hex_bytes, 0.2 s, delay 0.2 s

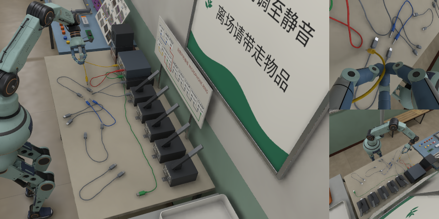R -343 1208 1616, 30 73 -62, -63 -34 -70, 0, tips 0 -8 146, 8 5 147, -5 4 146. Base. Camera 1358, 9 69 72, 99 -13 0

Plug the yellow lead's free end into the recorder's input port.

64E7058388537BE7C1FFF80081D7F17EF7F07F180F7F17F4800800800
